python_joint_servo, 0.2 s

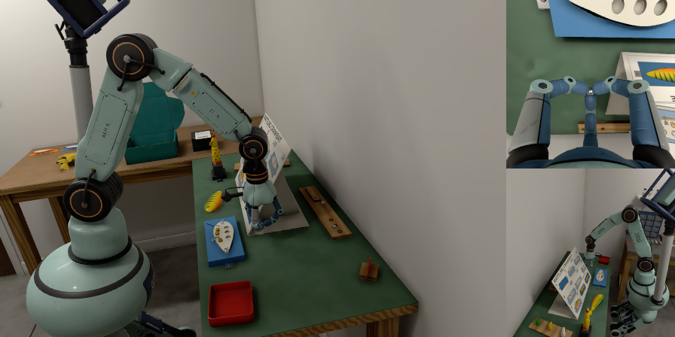R joints 11 14 117 5 40 -73, 393 -70 65, 1 3 -100, 52 86 3, 8, tips 0 -12 132, 10 5 132, -11 6 132. Torso joints 242. Base. Camera 238 -938 625, 15 91 -40, 97 -21 -10
arm.servo_j([0.189, 0.236, 2.043, 0.091, 0.705, -1.283])
arm.gripper.move(0.008)
arm.move_thumb(0.000, -0.012, 0.132)
arm.move_index(0.010, 0.005, 0.132)
arm.move_middle(-0.011, 0.006, 0.132)
torso.move(0.242)
base.move(0.000, 0.000, 0.000)

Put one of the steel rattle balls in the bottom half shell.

arm.servo_j([0.121, 0.142, 2.193, 0.061, 0.649, -1.187])
arm.gripper.move(0.000)
arm.move_thumb(0.000, -0.010, 0.130)
arm.move_index(0.006, 0.004, 0.129)
arm.move_middle(-0.007, 0.003, 0.129)
